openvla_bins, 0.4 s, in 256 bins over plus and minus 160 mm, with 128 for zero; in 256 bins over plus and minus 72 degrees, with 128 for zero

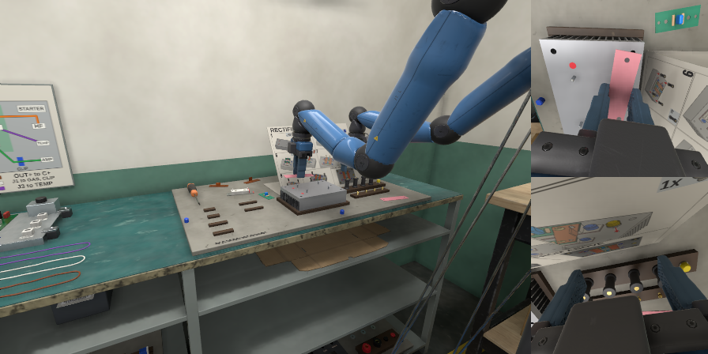R 388 -42 1143, 1 96 28, 92 -11 37, 94. L 124 -15 963, -4 94 33, -27 -32 91, 27. Base. Camera 386, -1 -96 -28

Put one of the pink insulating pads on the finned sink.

128 128 128 128 128 128 255 155 141 142 123 117 121 42 128 128 128
